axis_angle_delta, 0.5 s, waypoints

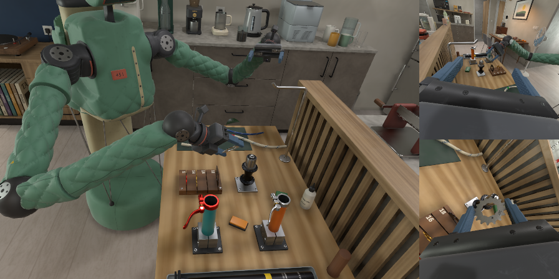R 799 -41 951, 36 75 -55, 63 24 74, 67. L 637 342 1116, 44 -89 -7, -89 -43 -12, 110. Camera 1176 -598 1468, -52 62 -59, 73 68 7

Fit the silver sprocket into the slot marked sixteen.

right position: -1.9 -2.1 -1.5; rotation: -0.52 -0.48 0.71 34.4; gripper: 5.0
left position: 0.0 0.0 0.0; rotation: 0.68 -0.73 0.05 0.1
